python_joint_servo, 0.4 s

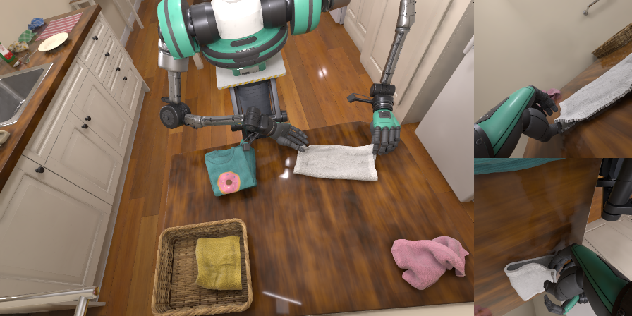R joints 33 24 -66 112 47 -55 -141, 362 141 826, 59 75 -30, -63 20 -75, 25, tips 15 28 124, 21 68 125, 5 68 124, -13 66 122, -28 68 109. L joints -14 94 -41 107 84 48 -8, 410 385 814, 63 -20 -75, -72 22 -66, 21, tips 15 -29 124, 21 -65 126, 4 -65 126, -13 -65 122, -28 -67 110. Torso joints 263. Base. Camera 853 16 1556, -56 -13 -82, 7 98 -20
right.servo_j([0.574, 0.426, -1.145, 1.958, 0.814, -0.957, -2.466])
right.gripper.move(0.025)
right.move_thumb(0.015, 0.028, 0.124)
right.move_index(0.021, 0.068, 0.125)
right.move_middle(0.005, 0.068, 0.124)
right.move_ring(-0.013, 0.066, 0.122)
right.move_little(-0.028, 0.068, 0.109)
left.servo_j([-0.247, 1.648, -0.714, 1.875, 1.463, 0.835, -0.139])
left.gripper.move(0.021)
left.move_thumb(0.015, -0.029, 0.124)
left.move_index(0.021, -0.065, 0.126)
left.move_middle(0.004, -0.065, 0.126)
left.move_ring(-0.013, -0.065, 0.122)
left.move_little(-0.028, -0.067, 0.110)
torso.move(0.263)
base.move(0.000, 0.000, 0.000)

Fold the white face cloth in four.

right.servo_j([0.565, 0.442, -1.144, 1.990, 0.803, -0.973, -2.438])
right.gripper.move(0.033)
right.move_thumb(0.015, 0.025, 0.124)
right.move_index(0.021, 0.073, 0.125)
right.move_middle(0.004, 0.074, 0.125)
right.move_ring(-0.013, 0.070, 0.121)
right.move_little(-0.028, 0.072, 0.109)
left.servo_j([-0.256, 1.690, -0.738, 1.889, 1.489, 0.869, -0.134])
left.gripper.move(0.027)
left.move_thumb(0.015, -0.026, 0.124)
left.move_index(0.021, -0.068, 0.125)
left.move_middle(0.004, -0.069, 0.125)
left.move_ring(-0.013, -0.068, 0.122)
left.move_little(-0.028, -0.070, 0.110)
